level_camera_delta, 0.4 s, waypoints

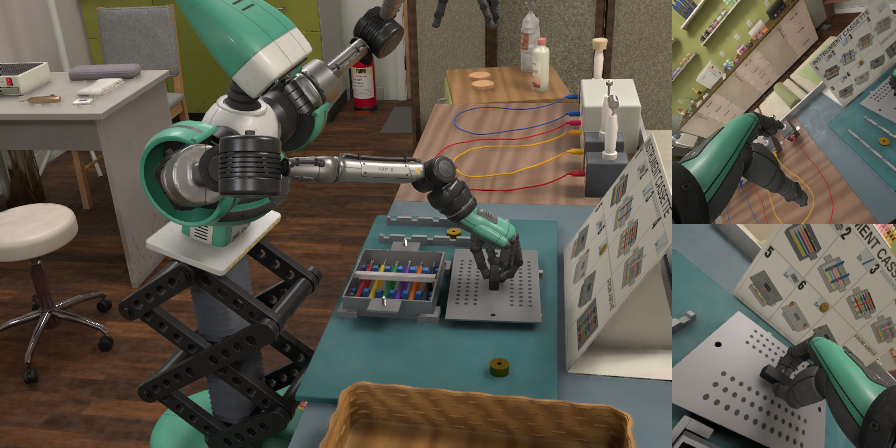R 228 715 1260, 0 100 -1, 98 0 -19, 12, tips 15 32 124, 24 60 125, 6 60 126, -10 40 63, -21 39 57. L 238 356 1681, 0 100 0, -93 0 38, 96, tips 15 12 123, 21 -106 124, 4 -106 125, -13 -107 122, -28 -104 102. Base. Camera 765, -3 43 90, 100 8 0

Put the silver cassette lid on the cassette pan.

R481451500500500500488t501517494i499493498m499490496r500500496l500501497 L500500500 B500500500
